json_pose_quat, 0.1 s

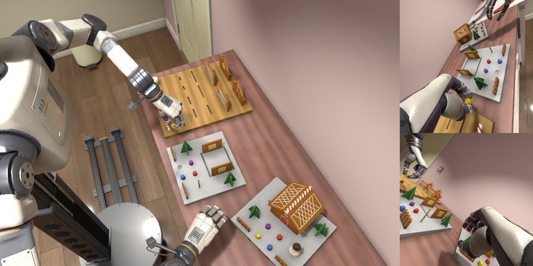R 490 -228 111, 46 49 -74, 52 53 67, 30, tips 15 24 124, 21 69 126, 4 69 125, -12 70 122, -27 72 109. L 412 167 113, 0 0 -100, -84 55 0, 10, tips 15 -33 125, 24 -57 125, 6 -58 125, -10 -41 58, -22 -41 52. Base. Camera 463 -589 1070, 4 59 -81, 98 -16 -7
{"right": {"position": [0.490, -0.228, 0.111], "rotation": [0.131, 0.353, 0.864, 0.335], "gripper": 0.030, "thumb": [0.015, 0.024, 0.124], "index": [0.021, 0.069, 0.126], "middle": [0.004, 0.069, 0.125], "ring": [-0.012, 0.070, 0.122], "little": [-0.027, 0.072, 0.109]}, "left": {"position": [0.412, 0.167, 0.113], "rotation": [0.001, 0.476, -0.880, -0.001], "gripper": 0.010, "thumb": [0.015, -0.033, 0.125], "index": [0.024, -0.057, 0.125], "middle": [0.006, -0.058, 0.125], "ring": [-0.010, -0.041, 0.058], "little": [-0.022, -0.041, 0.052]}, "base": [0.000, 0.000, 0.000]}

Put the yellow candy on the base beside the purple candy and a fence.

{"right": {"thumb": [0.015, 0.024, 0.125]}, "left": {"position": [0.409, 0.108, 0.110], "rotation": [0.001, 0.483, -0.875, -0.001], "gripper": 0.000, "thumb": [0.016, -0.042, 0.122], "index": [0.023, -0.052, 0.124], "middle": [0.006, -0.055, 0.123], "ring": [-0.010, -0.042, 0.058], "little": [-0.021, -0.041, 0.052]}}
